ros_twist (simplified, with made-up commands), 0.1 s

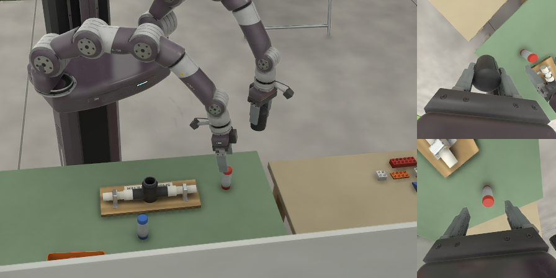R 473 188 127, 14 13 -98, -68 73 0, 79. L 426 360 201, -1 0 -100, 19 -98 0, 50. Base. Camera 1490 -720 1353, -59 48 -64, 59 80 6

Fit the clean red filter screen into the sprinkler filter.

right_twist: {linear: {x: 0.005, y: 0.014, z: -0.105}, angular: {x: 0.03, y: -0.05, z: 0.00}}
right_gripper: {position: 0.075}
left_twist: {linear: {x: 0.000, y: 0.000, z: 0.000}, angular: {x: 0.00, y: 0.00, z: 0.00}}
left_gripper: {position: 0.041}
cmd_vel: {linear: {x: 0.000, y: 0.000}, angular: {z: 0.00}}
